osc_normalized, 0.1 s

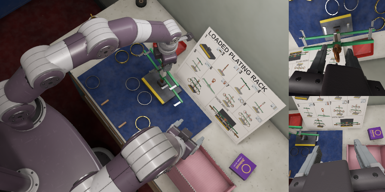R 446 -177 321, 68 11 -72, 17 -99 0, 80. L 568 94 259, 0 0 -100, 40 92 0, 46. Base. Camera 165 -273 1387, 21 26 -94, 78 -62 1

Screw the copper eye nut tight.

[0.000, 0.000, 0.000, 0.000, 0.000, 0.000, -0.70, 0.000, 0.000, 0.000, 0.000, 0.001, -0.003, 0.88, 0.000, 0.000, 0.000]
